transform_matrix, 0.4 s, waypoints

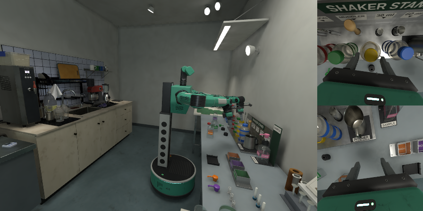R 517 -330 218, 26 0 -97, 0 -100 0, 64. L 690 -6 198, 21 -4 -98, -23 -97 -1, 64. Base. Camera 230 -1617 605, -26 94 -20, 96 28 4
right matrix: 0.965 0.004 0.262 0.517 0.004 -1.000 0.003 -0.330 0.262 -0.002 -0.965 0.218; gripper: 0.064
left matrix: 0.951 -0.230 0.205 0.690 -0.227 -0.973 -0.041 -0.006 0.209 -0.008 -0.978 0.198; gripper: 0.064
base: 0.000 0.000 0.000

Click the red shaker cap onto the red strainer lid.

right matrix: 0.965 0.004 0.262 0.517 0.003 -1.000 0.003 -0.330 0.262 -0.002 -0.965 0.218
left matrix: 0.964 -0.169 0.204 0.628 -0.167 -0.986 -0.028 0.063 0.206 -0.007 -0.979 0.213
